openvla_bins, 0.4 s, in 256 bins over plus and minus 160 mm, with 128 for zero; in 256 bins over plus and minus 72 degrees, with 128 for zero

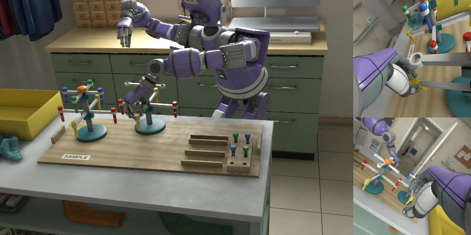R -241 -354 1997, 2 99 12, -19 12 -97, 46, tips 15 16 124, 24 77 125, 6 77 125, -10 40 66. L -164 -14 1692, 7 85 52, 95 -21 22, 18, tips 15 -29 124, 23 -62 125, 6 -62 125, -10 -42 57. Base. Camera 934, -9 -87 -48

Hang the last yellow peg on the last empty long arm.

128 128 128 128 128 128 121 128 128 128 128 128 128 128 128 128 128 128 128 130 134 132 129 133 130 87 128 133 128 128 122 128 128 121 128 128 129 133 128 128 128
